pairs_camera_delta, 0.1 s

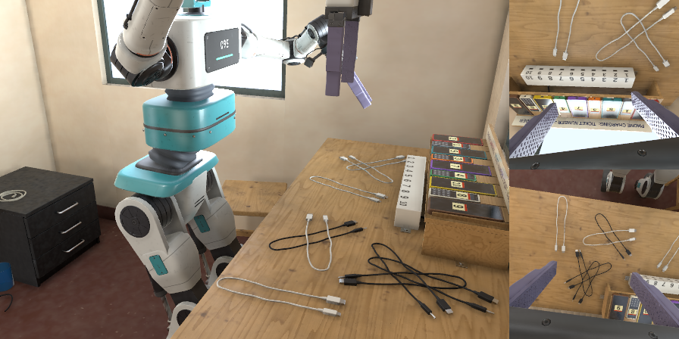R 165 -167 846, 0 93 37, 37 -35 86, 128. L 336 -206 1328, 54 84 5, 27 -23 94, 128. Base. Camera 557, 0 -93 -37

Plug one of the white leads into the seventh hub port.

R: position x=+0 y=-1 z=+0 | L: position x=-21 y=+5 z=+32 rotation rx=+2.1 ry=-9.5 rz=+3.6
